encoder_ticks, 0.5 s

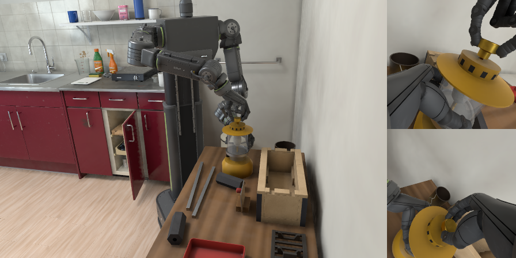R joints 86 22 -100 72 107 -45 -30, 589 -8 225, 0 -3 -100, 32 95 -3, 21, tips 12 25 104, 20 57 105, 5 60 105, -8 33 53, -18 33 48. L joints 14 4 -40 85 137 46 -46, 585 1 120, 68 -57 -46, -65 -76 -1, 74, tips 13 3 104, 18 -85 106, 4 -83 105, -10 -80 102, -23 -79 90. Torso joints 814. Base. Camera 1562 -507 624, -88 30 -37, 34 94 -5
3026,2297,906,2867,3262,1535,1710,21,12,25,104,20,57,105,5,60,105,-8,33,53,-18,33,48,2211,2096,1590,3018,3604,2572,1527,74,13,3,104,18,-85,106,4,-83,105,-10,-80,102,-23,-79,90,814,0,0,2048

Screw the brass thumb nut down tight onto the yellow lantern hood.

3098,2265,805,3072,2661,1394,2926,5,15,37,100,19,48,102,5,51,102,-8,33,50,-18,33,45,2211,2096,1590,3019,3607,2574,1525,59,11,-13,105,17,-79,107,4,-76,105,-10,-77,102,-24,-81,89,812,0,0,2048
